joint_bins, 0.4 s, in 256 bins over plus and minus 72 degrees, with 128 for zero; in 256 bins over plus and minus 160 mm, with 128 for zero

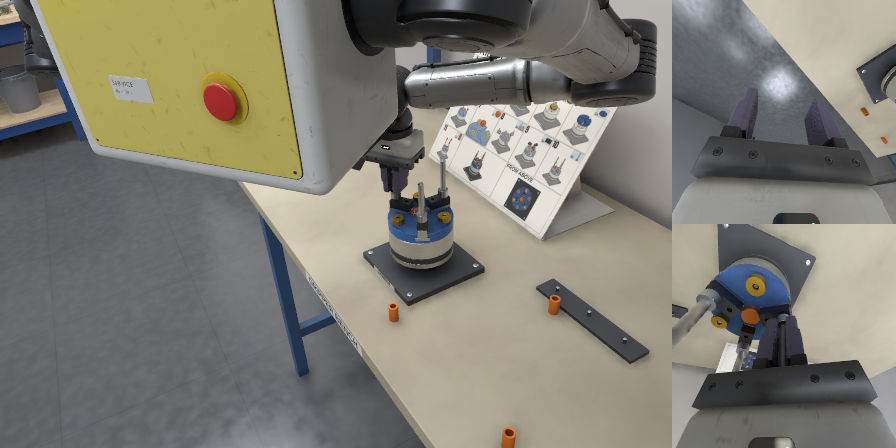R joints 61 21 -100 110 57 -81 -80, 355 -21 175, 0 0 -100, 10 100 0, 9. L joints 44 60 -74 128 58 -84 65, 348 261 229, 0 0 -100, -1 -100 0, 60. Torso joints 597. Base. Camera -427 -365 698, 70 43 -58, 45 -88 -11

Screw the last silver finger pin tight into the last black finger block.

122 129 136 128 125 122 163 0 128 128 128 128 128 128 128 162 128 128 128 128
